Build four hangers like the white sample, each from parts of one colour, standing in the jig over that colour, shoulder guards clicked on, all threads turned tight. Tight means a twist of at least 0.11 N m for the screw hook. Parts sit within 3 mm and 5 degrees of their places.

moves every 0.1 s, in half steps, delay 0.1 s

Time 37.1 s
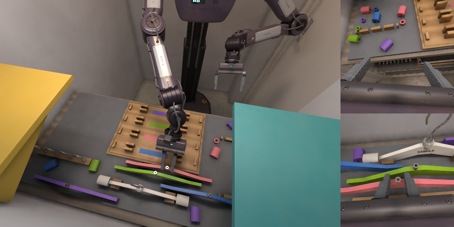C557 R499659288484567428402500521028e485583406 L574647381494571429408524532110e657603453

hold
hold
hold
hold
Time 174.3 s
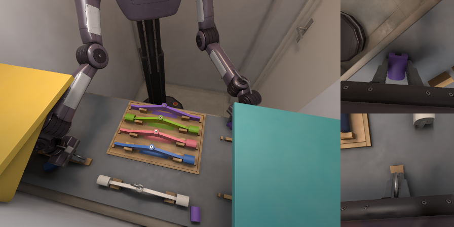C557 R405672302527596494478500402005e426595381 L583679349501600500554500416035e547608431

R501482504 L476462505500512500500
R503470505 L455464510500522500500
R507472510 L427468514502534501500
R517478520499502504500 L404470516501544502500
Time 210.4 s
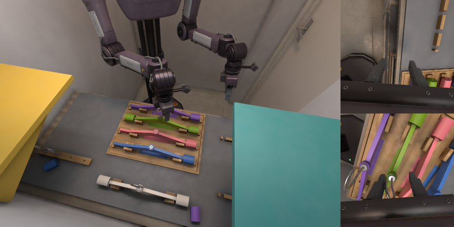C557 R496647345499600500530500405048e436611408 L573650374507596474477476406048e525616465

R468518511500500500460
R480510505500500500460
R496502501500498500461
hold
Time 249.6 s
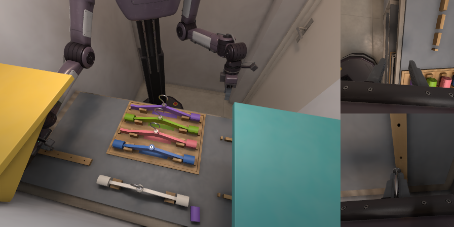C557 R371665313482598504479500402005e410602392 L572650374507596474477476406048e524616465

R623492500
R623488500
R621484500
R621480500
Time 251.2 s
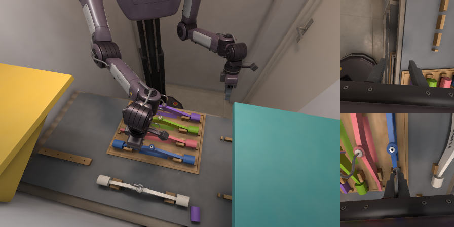C557 R473645311483598504479500402005e440595383 L573650374507596474477476406048e524616465

R539500503
R520508504
R505508504
hold
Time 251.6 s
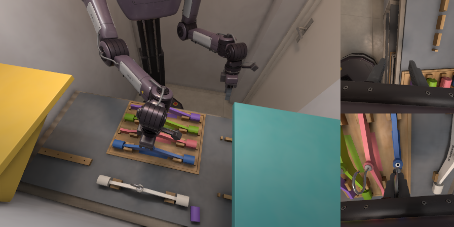C557 R481646312483598504479500402005e448591383 L573650374507596474477476406048e524616465

R495498503
hold
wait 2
R495498503
hold
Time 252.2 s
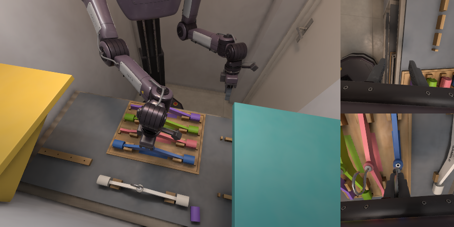C557 R481646312483599504479500402005e448591383 L573650374507596473477476406048e524616465

R495498503
hold
hold
hold
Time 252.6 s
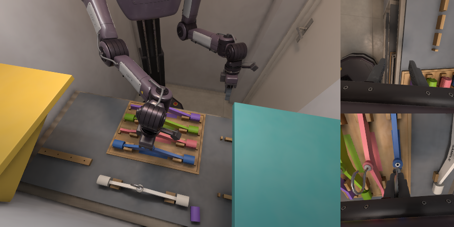C557 R480646312483599504479500402005e448592383 L573650374507596473477476406048e524616465

R500506500
R501512498
R500512500
R499510502498500501500
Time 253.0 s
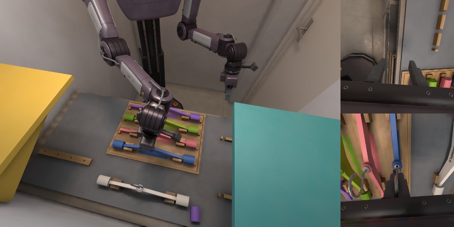C557 R480648311483598504479500402005e449591383 L573650374507596473477476406048e524616465

R497508503
R495506503
R496502501
R497500497
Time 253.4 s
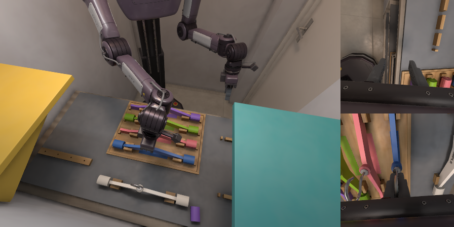C557 R480650311483598503479500402005e450591384 L573650374507596473477476406048e524616465

R502500501
R505500506
R501500511
R494500513
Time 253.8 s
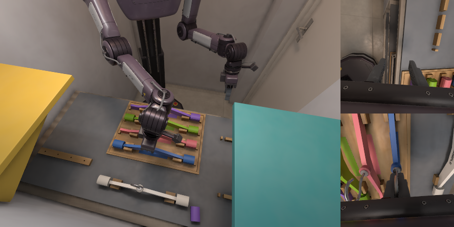C557 R481650311482598503479499402005e451591384 L573650374507596474477476406048e524616465

R490500507
R487500500
R494502498
R500502500
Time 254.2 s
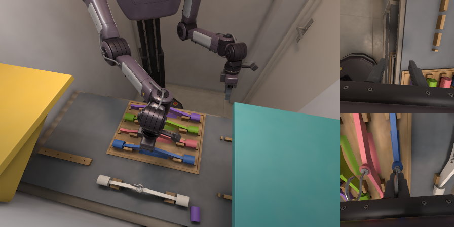C557 R480650311483598503479499402005e450592384 L573650375507596473477476406048e524616465

R501500502
R499500502
hold
hold
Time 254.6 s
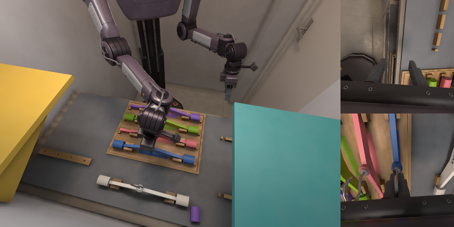C557 R480651311483598503479500402005e450592384 L572650374507596473477476406048e524616465

hold
R499500502500500500540
R499500502500500500540
R501500502500500500540
R501500502500500500540
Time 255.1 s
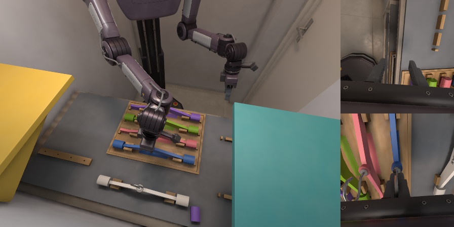C557 R480651311483599504479500402005e450591384 L572650374507596473477476406048e524616465

R501500502500500500540
R499498502498500499531
R497496503
hold
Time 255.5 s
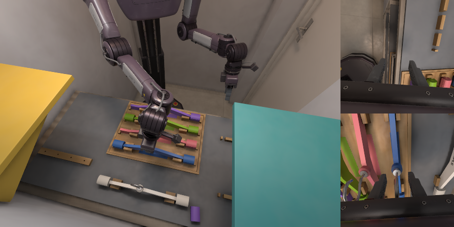C557 R481651311483599503479500402045e451591384 L573650374507596474477476406048e524616465

R509484492499500496500
R534460470499500489500
R539456453496498484500
R514478446497492482500
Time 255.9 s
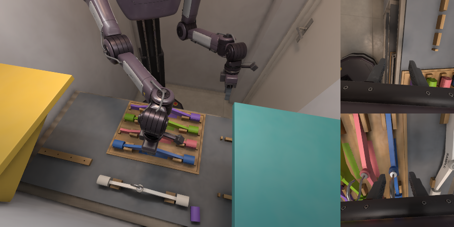C557 R486645304490600502479500402048e455585381 L573650374507596473477476406048e524616465

R482496455496488484500
R459498469495488488500
R444498492498490493500
R442498519499490496500
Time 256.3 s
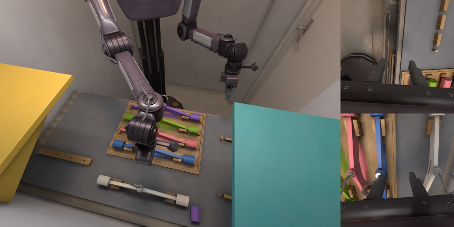C557 R482645297499600500487500401048e454584379 L573650374507596473477476406048e524616465

R462498539499488498500
R489500553500488500500
R518500553501488502500
R545500540502490501500
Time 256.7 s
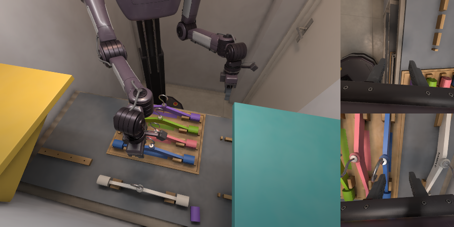C557 R475645305500600500496500400048e445595385 L572650374507596474477476406048e524616465

R558500515500490500500
R557500490500488500500
R541498466500488500500
R518498453500490500500
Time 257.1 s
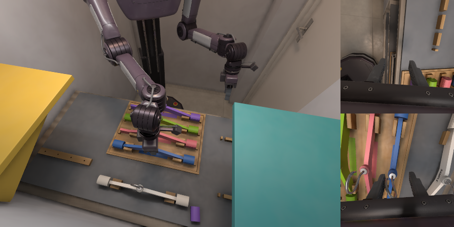C557 R488645305500600500506500400048e453590384 L573650374507596473477476406048e524616465

R490498455498490499500
R462496466498488499500
R445498488500488500500
R442498512498490499500
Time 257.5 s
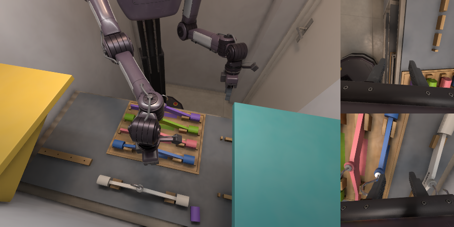C557 R484645297499600500513500401048e454585380 L573650374507596473477476406048e524616465

R458500536499490498500
R483500551500488500500
R512498553502488501500
R539498547502488501500
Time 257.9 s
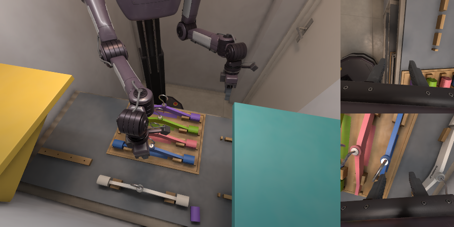C557 R478645305500600499522499402048e446595385 L572650374507596474477476406048e524616465

R542500529500492500500
R523500513
hold
R498498501500500500500
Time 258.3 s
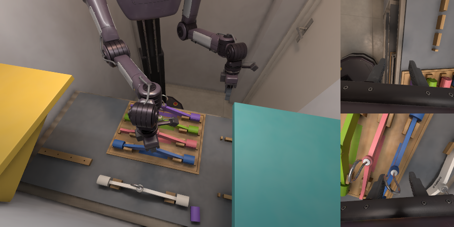C557 R484645310500600500526500404048e447597388 L573650374507596473477476406048e524616465

hold
hold
R521498492500496500500
R544498479500492500500
